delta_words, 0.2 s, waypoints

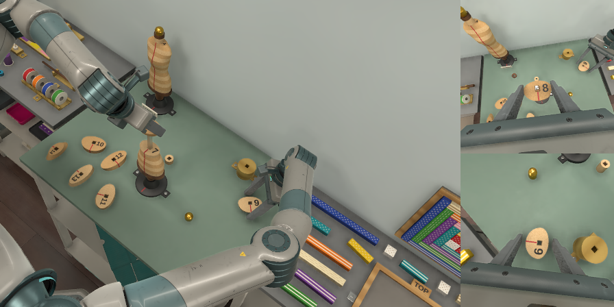R 212 1182 653, -38 93 -2, -7 0 100, 76. L -96 901 715, 30 86 41, 80 0 -60, 67. Base. Camera 1199, 10 81 58, 99 -13 0

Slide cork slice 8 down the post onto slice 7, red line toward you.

R down 1 tipaway 0 L left 1 down 57 tipaway 0 close 11 B500500500
